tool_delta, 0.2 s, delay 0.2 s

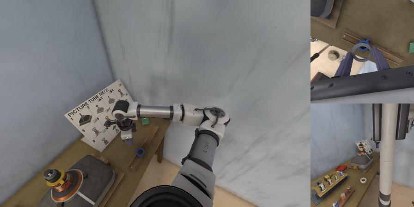R -138 550 334, 0 100 1, -21 -1 98, 47. Base. Head 13 41. Camera 727, 0 66 75, 100 0 0

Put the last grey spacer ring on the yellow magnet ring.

R566464429500500500491 B500500500 E501500
